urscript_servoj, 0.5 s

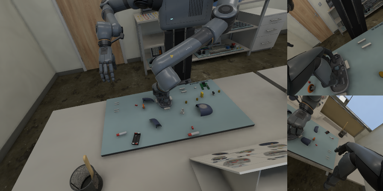R joints -62 65 33 144 49 -45 28, 350 -414 903, 0 0 -100, 100 0 0, 96, tips 17 -13 122, 29 106 124, 6 107 125, -18 107 121. L joints 73 -6 -76 42 111 -85 -104, 441 -163 775, -5 -1 -100, 94 35 -5, 11, tips 17 -27 108, 26 -65 109, 6 -44 74, -13 -40 66. Torso joints 639. Base. Camera 992 -180 1259, -77 -11 -63, -3 99 -14
servoj([-1.0864, 1.1260, 0.5673, 2.5099, 0.8601, -0.7907, 0.4959]) # right
rq_move(0) # right
set_thumb([0.017, -0.013, 0.122]) # right
set_index([0.029, 0.106, 0.124]) # right
set_middle([0.006, 0.107, 0.125]) # right
set_ring([-0.018, 0.107, 0.121]) # right
servoj([1.2713, -0.1008, -1.3195, 0.7350, 1.9392, -1.4840, -1.8209]) # left
rq_move(227) # left
set_thumb([0.017, -0.027, 0.108]) # left
set_index([0.026, -0.065, 0.109]) # left
set_middle([0.006, -0.044, 0.074]) # left
set_ring([-0.013, -0.040, 0.066]) # left
set_torso([0.639])
set_base([0.000, 0.000, 0.0000])

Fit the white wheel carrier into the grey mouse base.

servoj([-1.0870, 1.1252, 0.5666, 2.5085, 0.8605, -0.7886, 0.4941]) # right
servoj([1.2458, 0.2116, -1.3069, 1.0881, 1.9844, -1.2502, -1.4327]) # left
rq_move(226) # left
